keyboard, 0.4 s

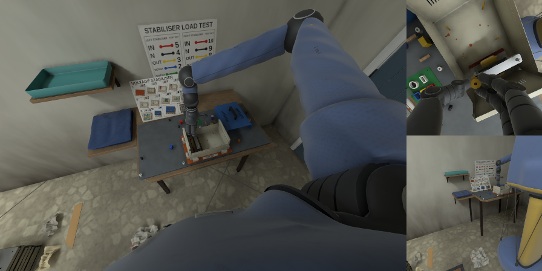R -62 671 545, 0 100 0, -26 0 -97, 11, tips 0 -18 176, 15 17 178, -15 15 177. Base. Head -17 53. Camera 1570, 0 80 60, 100 0 0

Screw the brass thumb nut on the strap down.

> r1 q15 z11 thumb 0 -11 1 index 0 10 1 middle 0 10 1
